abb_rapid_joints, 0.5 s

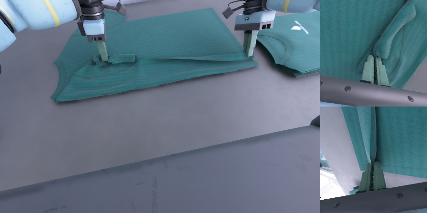R joints 129 39 -108 53 108 -112 -79, 552 -402 775, -56 -3 -83, 83 5 -56, 4. L joints 128 6 -99 45 103 -99 -48, 629 100 780, -24 8 -97, -97 -5 24, 4. Torso joints 260. Base. Head -12 63. Camera 220 -13 1140, 44 -9 -89, -20 -98 0
T_ROB_R: MoveAbsJ [129.1,38.5,-108.0,53.5,108.0,-112.1,-79.4], vmax, fine, tool0;
T_ROB_R: g_MoveTo 3.9;
T_ROB_L: MoveAbsJ [127.9,5.5,-98.7,45.2,102.6,-98.9,-48.5], vmax, fine, tool0;
T_ROB_L: g_MoveTo 3.5;
Set_torso [260.2];
Set_base [0.0,0.0,0.0];
Set_head [-11.6,63.0];

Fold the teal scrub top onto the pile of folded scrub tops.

T_ROB_R: MoveAbsJ [129.2,38.6,-108.0,53.6,108.0,-112.3,-79.3], vmax, fine, tool0;
T_ROB_R: g_MoveTo 1.1;
T_ROB_L: MoveAbsJ [134.9,16.5,-97.9,73.2,105.3,-96.5,-31.8], vmax, fine, tool0;
T_ROB_L: g_MoveTo 1.0;
Set_torso [259.1];
